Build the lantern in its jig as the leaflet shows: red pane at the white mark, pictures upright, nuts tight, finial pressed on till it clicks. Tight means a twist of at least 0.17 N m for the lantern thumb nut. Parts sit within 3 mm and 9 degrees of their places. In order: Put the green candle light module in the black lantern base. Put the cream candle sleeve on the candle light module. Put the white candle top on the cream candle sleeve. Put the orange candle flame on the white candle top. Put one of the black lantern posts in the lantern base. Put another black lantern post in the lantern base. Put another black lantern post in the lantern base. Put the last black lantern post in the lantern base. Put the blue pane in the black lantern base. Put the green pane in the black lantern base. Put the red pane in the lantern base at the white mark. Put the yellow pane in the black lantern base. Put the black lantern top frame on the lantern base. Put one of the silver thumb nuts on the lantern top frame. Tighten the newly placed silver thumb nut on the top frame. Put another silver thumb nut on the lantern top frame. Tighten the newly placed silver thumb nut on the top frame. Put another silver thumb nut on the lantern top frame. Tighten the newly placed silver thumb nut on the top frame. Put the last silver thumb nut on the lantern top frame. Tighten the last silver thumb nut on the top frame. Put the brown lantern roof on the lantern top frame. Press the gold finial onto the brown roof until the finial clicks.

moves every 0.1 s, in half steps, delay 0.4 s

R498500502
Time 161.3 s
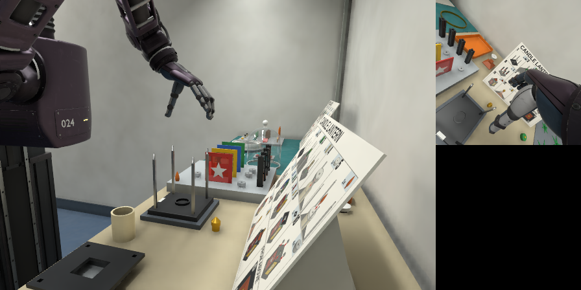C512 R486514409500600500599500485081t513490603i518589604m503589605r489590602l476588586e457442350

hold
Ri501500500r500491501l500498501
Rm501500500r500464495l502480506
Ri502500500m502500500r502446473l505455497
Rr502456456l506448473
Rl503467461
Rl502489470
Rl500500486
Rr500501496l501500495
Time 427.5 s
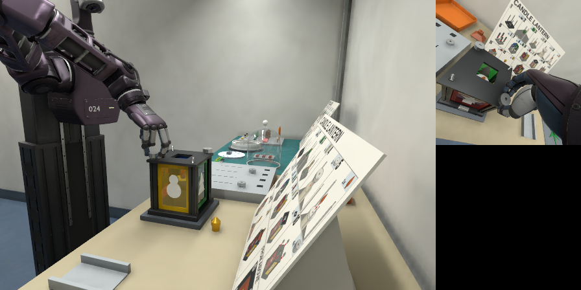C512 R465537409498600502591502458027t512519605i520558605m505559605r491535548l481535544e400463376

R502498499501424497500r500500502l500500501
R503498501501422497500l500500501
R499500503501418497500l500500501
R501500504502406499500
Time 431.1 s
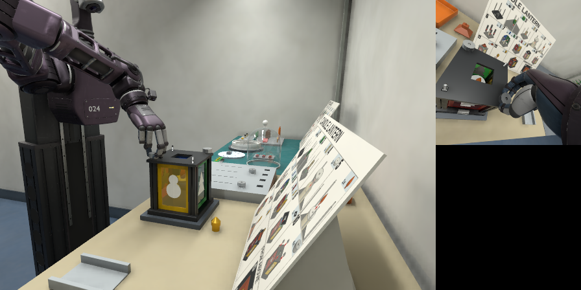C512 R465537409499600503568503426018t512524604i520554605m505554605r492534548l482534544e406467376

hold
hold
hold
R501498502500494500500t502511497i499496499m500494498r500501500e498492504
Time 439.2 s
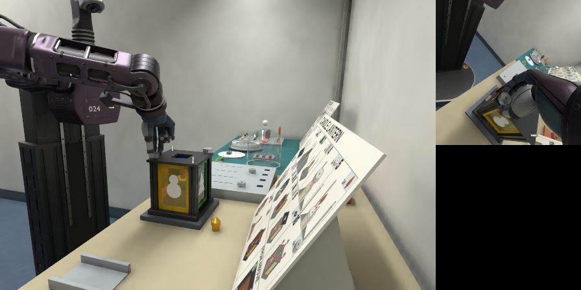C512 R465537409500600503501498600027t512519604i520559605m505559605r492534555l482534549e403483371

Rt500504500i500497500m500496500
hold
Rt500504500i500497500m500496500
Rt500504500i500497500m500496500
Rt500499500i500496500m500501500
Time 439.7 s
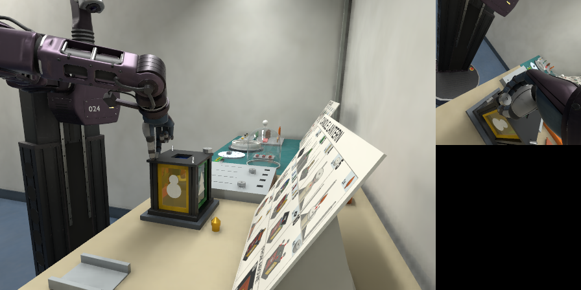C512 R465537409499600503496497600027t512519604i520559605m505559605r492534555l482533550e405484372

Rt501503499i500499500m500498499
Rt501509498i499498499m500496498r500500498l500501498
Rt502513497i499496499m500494498l501500498
R501500502498528501500t501509498i499497499m500495499r500500498l501500498
R499500503498570501500t501509498i500496499r500500498l501500498e447482485
R498500501498600501500i500495499r500500498
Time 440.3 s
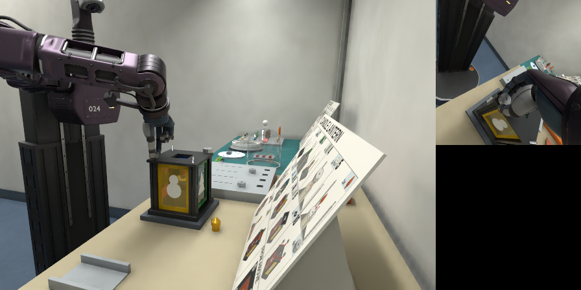C512 R465537409499600503496497600021t512522604i520555605m505556605r492534555l482533550e405484372

R498500501498610501500t501511497i499494499m499494498r500500498l500500498
R501500502499604503500t501512496m499492497r500500498l500500498e442458495
R501500502501588502500t501513496i499493498r500500498
R501500502500578500500r500500498l500500498
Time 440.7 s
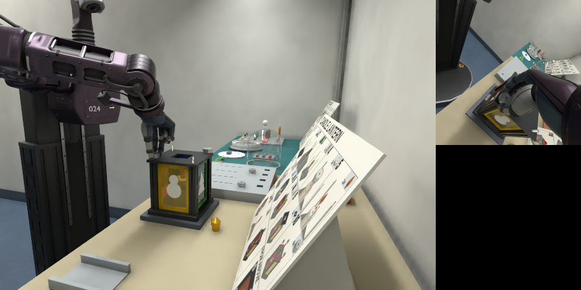C512 R465537409499600502526499597019t512524604i520556605m506555605r492534552l483533547e401483371

R499500503498574501500r500500498e487468506
R499500503499574503500r500501498l500501499e492502498
R501500502501576502500e497530492
R501500502498584501500
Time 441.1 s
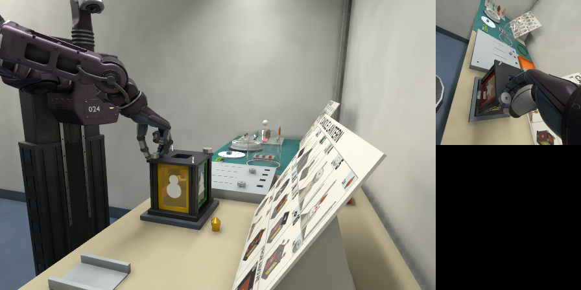C512 R465537409499600502581500559018t512524604i520555605m505555605r492534550l482533545e390475370

R501500502498598501500
R501500502498608501500r499501499l500501499e568494516
R501498502501614502500e591466533
R502498503499614503500e608428559
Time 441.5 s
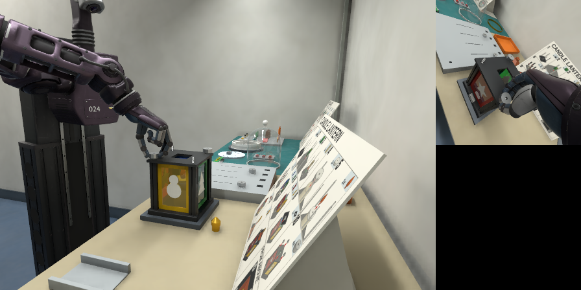C512 R465537409499600502599501512018t512524604i520555605m505555605r492535548l482534544e388473370

R501500502498614504500e614404586
R501500502498614504500e605400606
R500498500498616504500e594408618
R500498500497592502500e566436598
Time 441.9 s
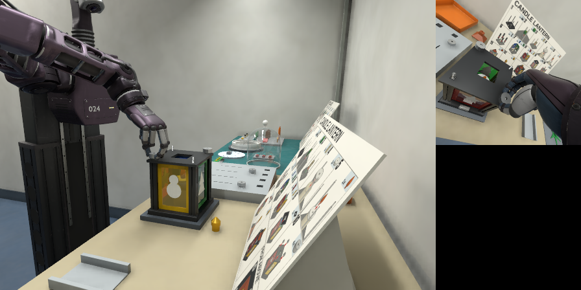C512 R465537409499600503581502442018t512524604i520555605m505555605r491536547l482535543e400472373

R500498500498550501500
hold
hold
hold
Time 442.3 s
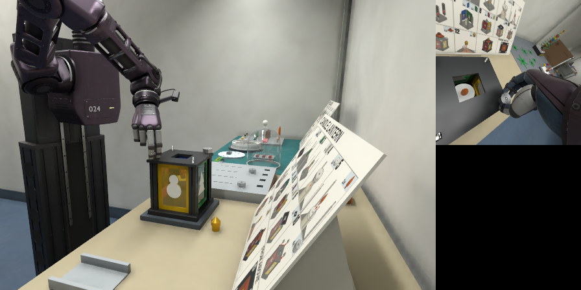C512 R465537409499600502517502401018t512524604i520554605m505554605r491536547l482535543e421454392

R499500503500494500500t502511497i499496499m500496498e500490507
R498500501500482500500t501504500i500499500m500499500e494484509
R500500500500448500500t500499500i500501500m500501500
R500500500502414499500t499497500i500503500m500503500
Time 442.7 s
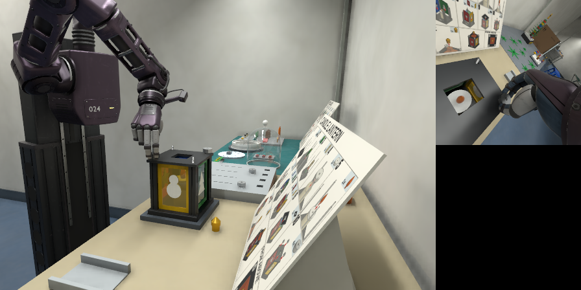C512 R465537409500600502504502400018t512523604i520554605m505554605r491536547l482535543e425450398

R499500503503392498500e424528416
R498500504502388496500e400568388
R499500503502388496500m500502500r500499501l500500501e387598385
R500500500501390497500i500501500r500499503l500500502e385606405
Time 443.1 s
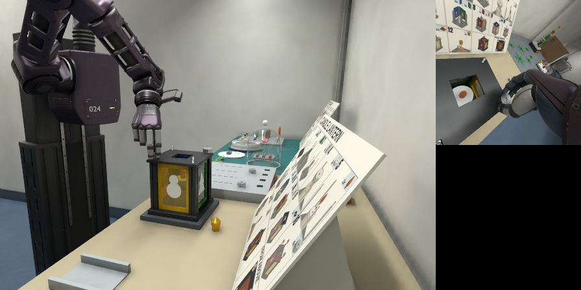C512 R465537409499600502528502404021t513521605i520555605m505555605r491536547l482535543e423448398

R500498500499390496500t501500500r500499504e394590433
R498498501499392496500i500501500m500501500r500500502l501498504e418558463
R498498501502404496500r500500502l500499503
R501498502503416498500r500500502
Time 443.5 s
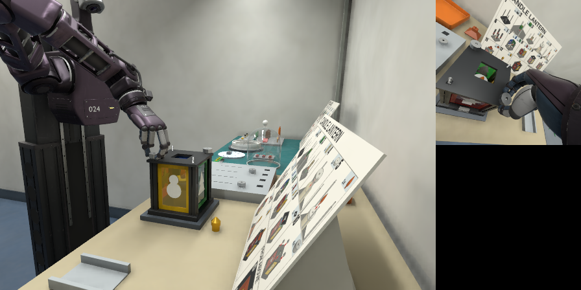C512 R465538409498600503587503450025t512520604i520557605m505558605r491535548l482535543e405459380

R503498501502422496500l500500501e491512497
R503498501501424497500r500500502l500500501
R503500501501422497500i500501500
R501500502501416497500r500500502l501500501
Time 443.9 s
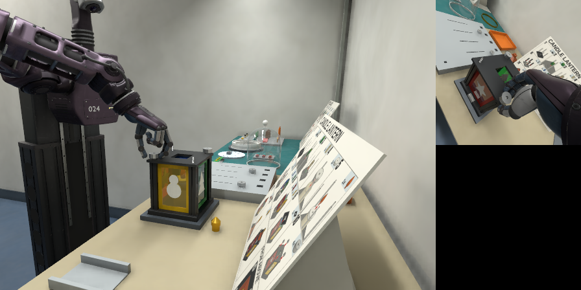C512 R464538409498600502598501518026t512520604i520559605m505559605r491535551l482534547e389470371

R501500504502404499500
R501498504502394499500e559540507
R501498504502388496500l500500501
R501498504502396496500r500499501e575520520
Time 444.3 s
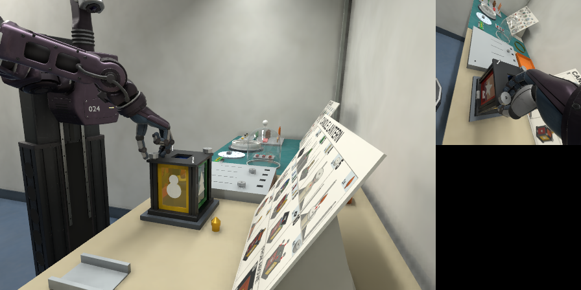C512 R465537409499600501576500565026t512520604i520559605m505559605r491535553l481534548e389474370

R499500503502434499500
Rl500499501
hold
R498498501497500499500
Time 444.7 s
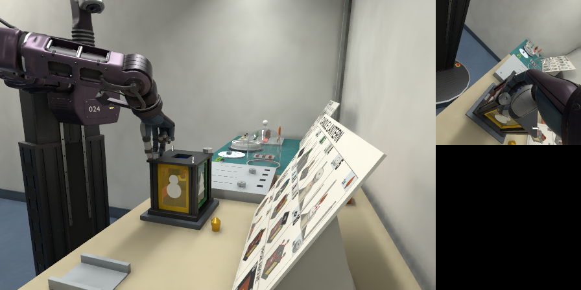C512 R465537409500600502514498599027t512520604i520559605m505559605r491534555l482534549e399483370

Rt500501500
Rt500505500i500496500m500496500
hold
R499500503t500504500m500496500
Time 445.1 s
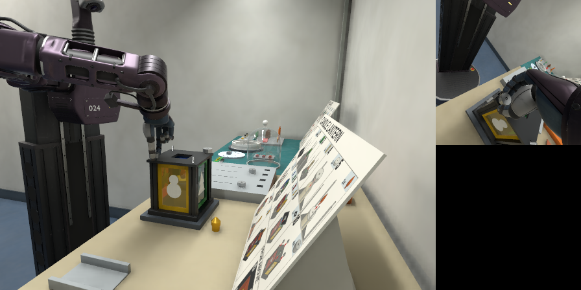C512 R465537409499600503494497600027t512520604i520559605m505559605r491534556l482533550e406484372

Rt500499500i500501500m500501500
R499500503498528501500t501505499i499498500m500498500r500500499l501500499
R499500503499570503500t501511497i499495499m500495498r500500498l501500498e446490483
R498500501499602503500t502515496i499493499m500493498r500500497
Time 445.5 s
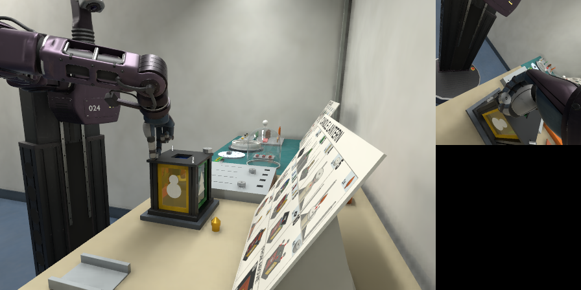C512 R465537409500600502494498600021t512523604i520557605m505556605r491534556l482533550e406484372

R497498502498614501500i499494498l501500498e421466485
R498498504498606501500t503514496i499492498m500493498r500500498l501500498
R499498506500590500500t503513496r500500498e462448504
R501498504500582500500r500500498l500500498
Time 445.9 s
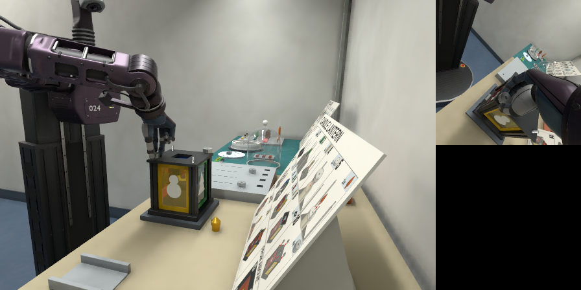C512 R465538409499600502524499597019t512524604i520556605m505555605r491533554l482533549e401483371

R498498504500578500500m500494498r500500498l500500498e484470505
R499498506501576502500e488510496
R501500504500576500500t504514496r500500498l500501498e496536491
R501498502498586501500
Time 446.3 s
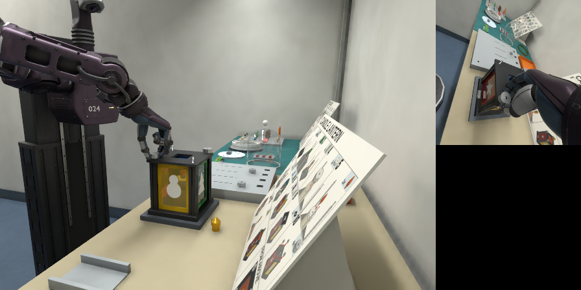C512 R465538409499600501580500560017t511525604i520556605m505554605r492533552l483533547e390476369

R501498502498602501500
R504498502498612501500r500501499l500501499e575486520
R505498504498614501500e601450541
R505498504497614502500e615412566
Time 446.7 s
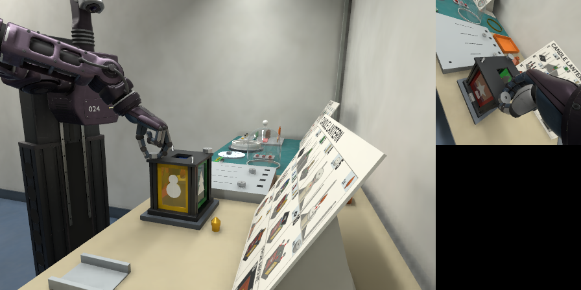C512 R464538409499600502599501511017t512525604i520556605m505554605r492533550l482533545e388475369

R504498502496614505500e615398592
R503498501496616505500i499494498m500496498r500501499l500501499e606396610
R503498501496616505500e592412619
R503496501497590502500e564440594
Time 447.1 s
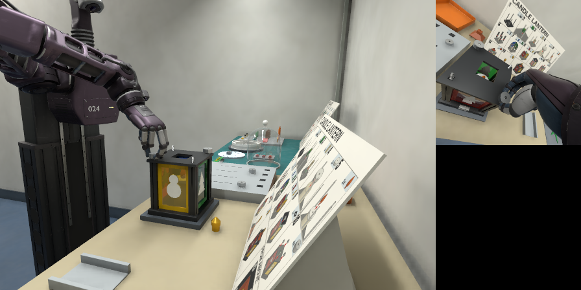C512 R464538409500600504580502439017t512524604i520555605m505553605r492534548l482534544e401472373

R503496501497546499500
Rr500501499
R500500500498502501500
R502498499
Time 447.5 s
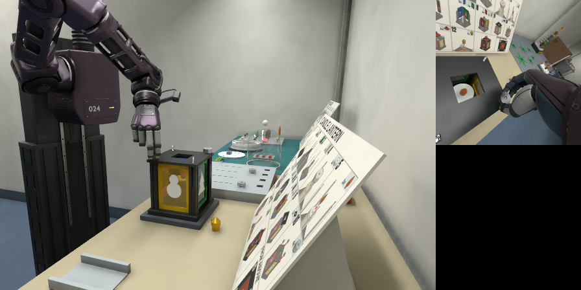C512 R465538409499600503514503401017t511524604i520555605m505554605r492535547l482535543e421453392

R503498501
R503498501500498500500t504511497i499495499m500497499
R503500501500494500500t501503500i500499500m500499500e497490507
R502498499500480500500t500499500i500501500m500501500e491482508
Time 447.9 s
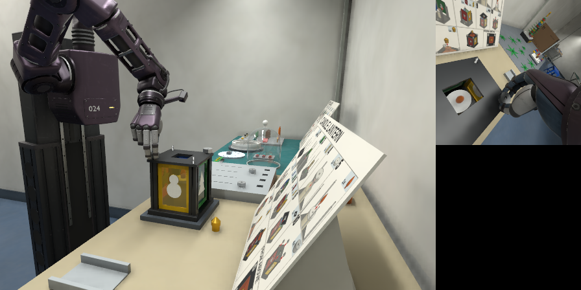C512 R465538409500600502502502400018t511524604i520555605m505554604r492536547l481535543e425450398

R503498501500446500500t500497500i500504500m500504500
R503498501500414500500
R498500501500396500500i500501500e429522425
R497500502502392499500e407560394
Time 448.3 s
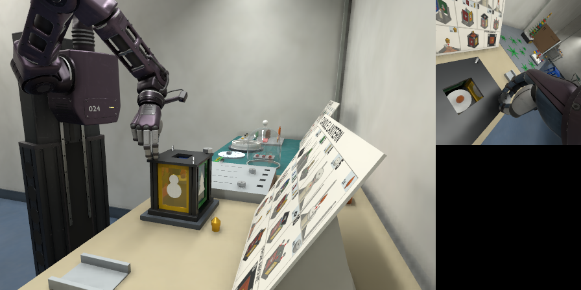C512 R465538409500600502505502400019t511523605i520556605m505554605r492536547l481535543e425449399

R499500503502390496500e390594383
R500500500502392496500t501499500r500499503l500499503e384604399
R500500500499392496500i500501500m500501500e392596427
R500500500499396496500r500498506l501498505e414566456
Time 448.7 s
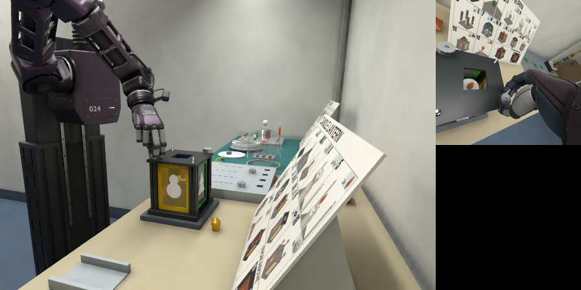C512 R465537409499600502559503419025t511521605i520558605m505558605r492536547l481535543e417449392

R499500503501404497500l500499503
R499498503502416499500r500500503l500500502
R503498501501422497500r500500503l500500501e486504497
R504496499502424496500r500500502l500500501e488538489
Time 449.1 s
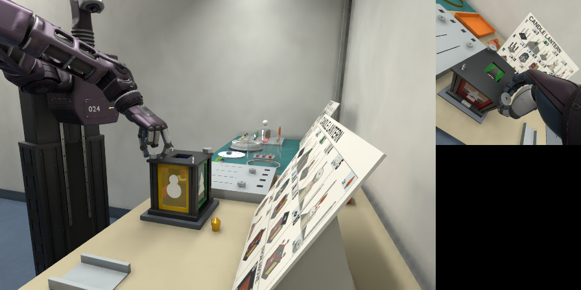C512 R465538409499600502598502481026t512520604i520558605m505558605r492535549l481534545e396467373

R503498501502426496500r500500502l501499502e497568485
R500500500501420497500e508572487
R498500501499408498500
R499500506502416499500
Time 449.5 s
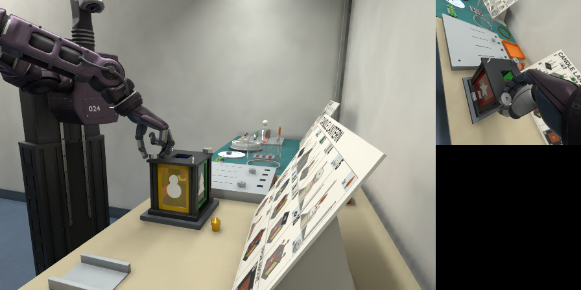C512 R465538409499600501592501539026t512520604i520559605m505559605r492534554l482534548e389470371

R502498506502450499500
R501500504502482499500
hold
hold
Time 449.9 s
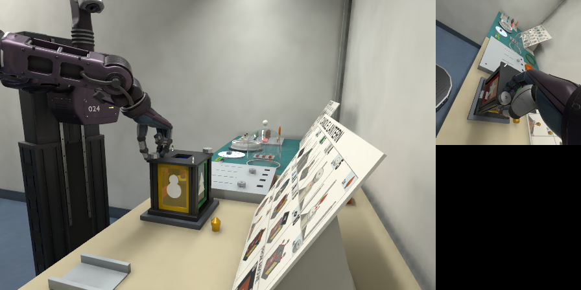C512 R465537409499600501556499583026t512520604i520559605m505559605r492534555l482533550e391482369

R500498500
R502500499497500499500
hold
hold
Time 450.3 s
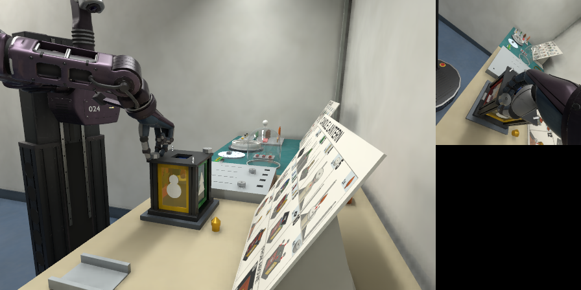C512 R465537409499600503544498590026t512520604i520559605m505559605r492534555l482533550e394485369

hold
Rt500505500i500496500m500496500
hold
Rt500505500
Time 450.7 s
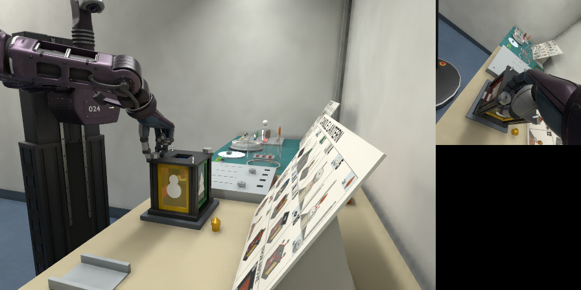C512 R465538409500600502544498590026t512520604i520559605m505559605r492534555l482533550e394485369

R499498503i499501500m500501500
Rt501511497i499495499m500496499r500500499
Rt503522492i498489497m500490496r500500497l500500498
Rt504529487i498484495m499485494
hold
Rt503521492i498487496m499490496r500500498l501500498
Rt503519493i498488497m500492497r500500498
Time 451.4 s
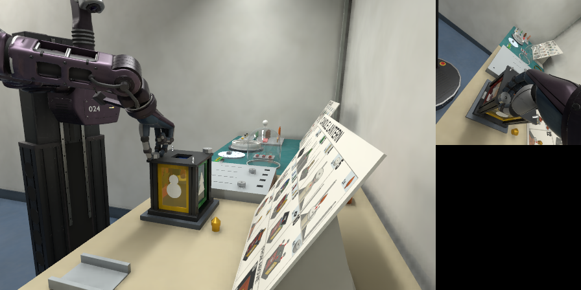C512 R465537409500600502544499590020t512524605i520557605m505557605r492534555l482533550e394485369

Rr500500498l501501498
Rr500500498l500500498
hold
Ri498488496r500500498l500500498
R499498506
hold
Rr499501499l500501499
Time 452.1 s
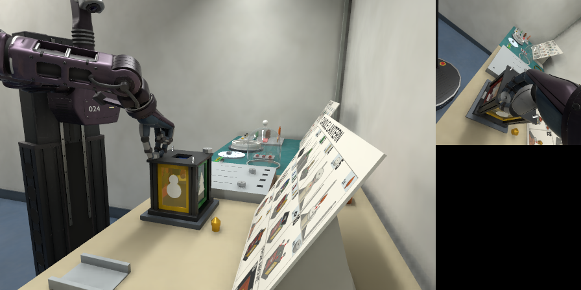C512 R465538409500600502544498590016t512526604i520556605m505554604r492534550l483533545e394485369

hold
hold
R499498503500536500500
R499498503499574503500r500501499l500501500
R498498504499592503500e458458499
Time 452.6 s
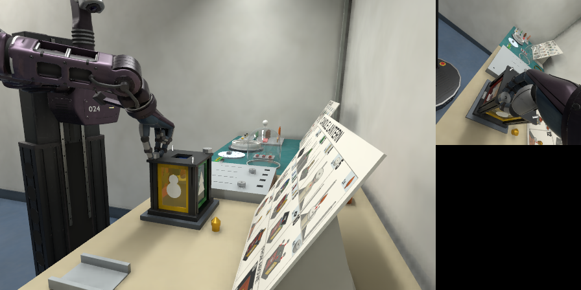C512 R465538409500600502544498590016t512526604i520556605m505554604r492534548l482534543e394485369

R498500504498588501500t504524490i498486495m500491496r500501499
R499500506498584501500t505527488i498485495m500489495r500501499e482470502
R499498506501584502500t506529487i497484494m500488495e493498500
R501498502500570500500
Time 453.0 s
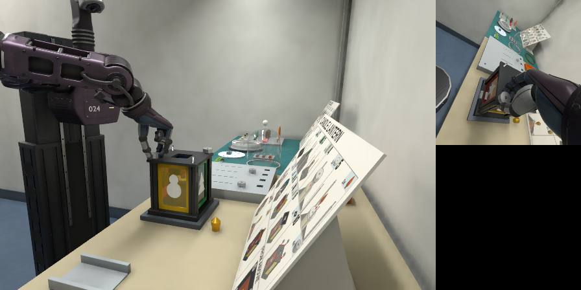C512 R465538409499600502570500571016t511526604i520556605m505554604r491535548l482535543e391483368

R501498502500540500500t508529487
Rt508526488i498486495m500489495
R501498502t508521493i498489497m500492497
Rt508524491i498488496m500491496
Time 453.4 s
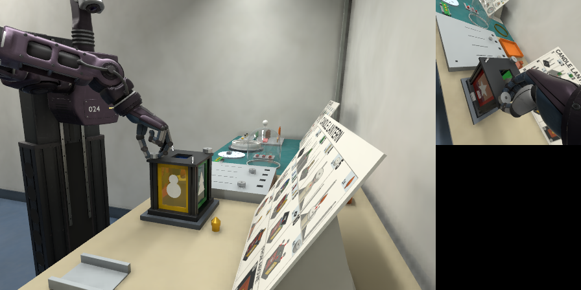C512 R465538409499600502598501521016t509526604i520555605m505554604r492536547l482535543e387477369

Rt508527488i497486495m499489495
Rt507529486i497484494m499488495
R502498503498518501500
R501498504498552501500t507529487m500489495
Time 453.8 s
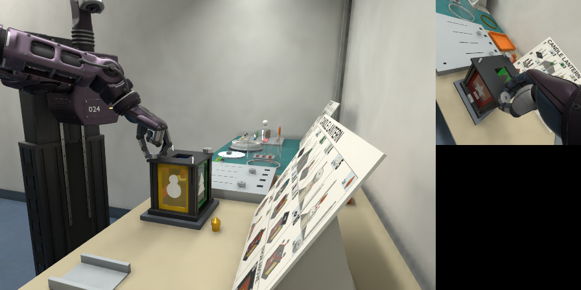C512 R465538409499600502599500511016t511525604i520555605m505553604r492536547l482535543e388478369

R501498504498580501500
R502498506498592501500e565488515
R503498505500578500500e567472523
R502498503500544500500
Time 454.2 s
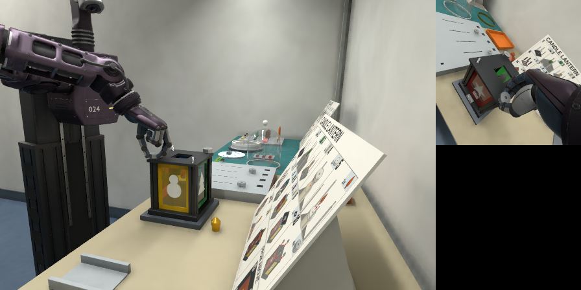C512 R465538409499600502600501503016t511526604i520555605m504553604r492536547l482535543e388478369

hold
R501500502498504501500
Rt510529486
R502498503
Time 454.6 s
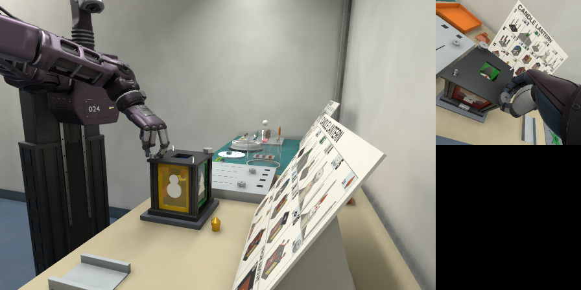C512 R465537409500600502587501451016t510526604i520555605m505553604r492536547l482535543e399476371

R502498503500504500500
R502498503501532502500e533466521
R502500506499566503500e568430546
R503498505499590503500e590414572
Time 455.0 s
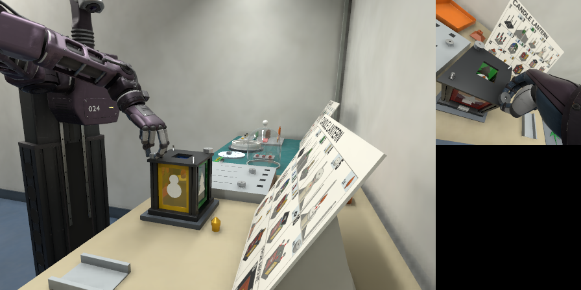C512 R465537409500600502585501448016t510526604i520555605m505553604r492536547l482535543e401475372

R503498505499590503500e583422579
R504498502498564501500e556448559
hold
R500498500498508501500t512529487m500486494
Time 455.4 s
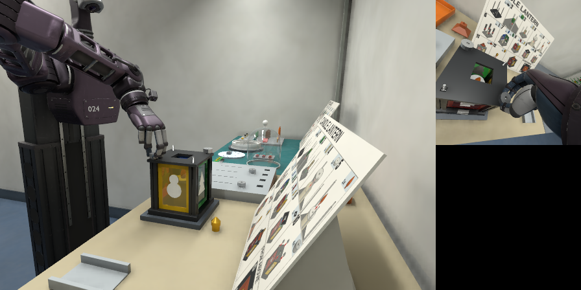C512 R465538410500600502567502426016t510526604i520555605m505553604r492536547l482535543e407468376

hold
hold
R501498502501546502500e529472541
R499498503501584502500e553452578
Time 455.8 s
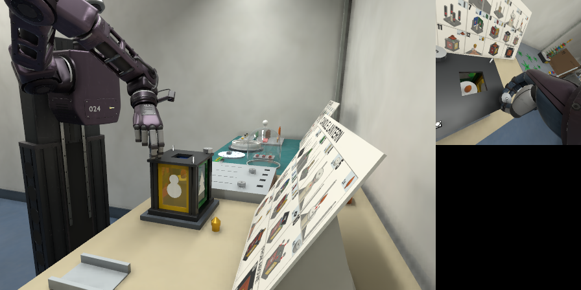C512 R465538410500600502537502407016t509526604i520554605m505555605r492536547l482535543e419458387

R501498504498572501500e545460569
R501498504498532501500
Rt513529487
hold
